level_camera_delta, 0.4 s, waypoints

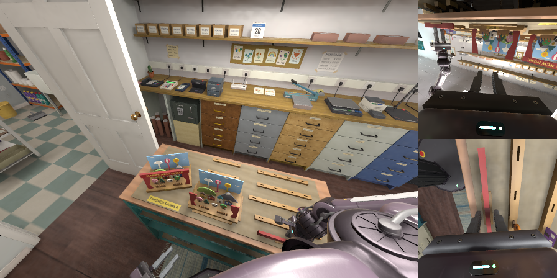R 346 729 165, 0 100 0, 30 0 95, 28. L -124 628 100, 66 1 75, -75 0 66, 22. Base. Head -22 42. Camera 777, 0 66 75, 100 0 0

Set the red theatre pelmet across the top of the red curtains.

R500516500500501500500 L500500500500500500500 B500500500
